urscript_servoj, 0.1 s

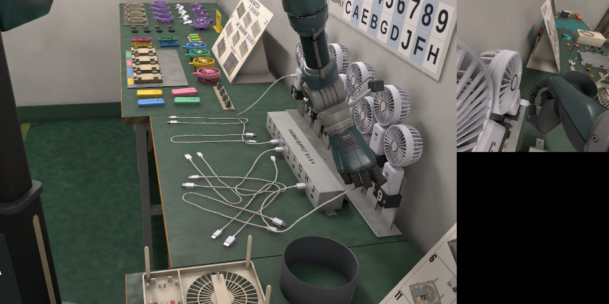R joints -2 93 -66 78 -119 49 9, 135 -744 926, 23 -43 -87, -94 -32 -9, 0, tips 17 38 107, 23 52 109, 7 44 66, -10 42 59, -21 41 53. Torso joints 878. Base. Camera -737 -603 1470, 84 17 -51, 23 -97 4
servoj([-0.0322, 1.6290, -1.1451, 1.3564, -2.0745, 0.8476, 0.1612])
rq_move(255)
set_thumb([0.017, 0.038, 0.107])
set_index([0.023, 0.052, 0.109])
set_middle([0.007, 0.044, 0.066])
set_ring([-0.010, 0.042, 0.059])
set_little([-0.021, 0.041, 0.053])
set_torso([0.878])
set_base([0.000, 0.000, 0.0000])

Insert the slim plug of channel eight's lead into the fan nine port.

servoj([-0.0291, 1.6402, -1.1401, 1.3552, -2.0696, 0.8471, 0.1500])
set_thumb([0.019, 0.046, 0.102])
set_index([0.021, 0.043, 0.103])
set_middle([0.007, 0.045, 0.065])
set_ring([-0.010, 0.043, 0.057])
set_little([-0.021, 0.041, 0.052])
set_base([0.000, 0.000, 0.0010])
